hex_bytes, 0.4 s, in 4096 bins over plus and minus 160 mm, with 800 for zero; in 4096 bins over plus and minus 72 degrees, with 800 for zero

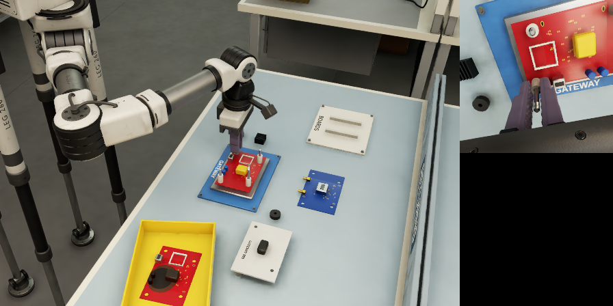R 21 792 992, 0 100 0, -34 0 -94, 11. Base. Camera 837, 0 63 77, 100 -1 0

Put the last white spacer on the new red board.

801801822800800800CC5800800800
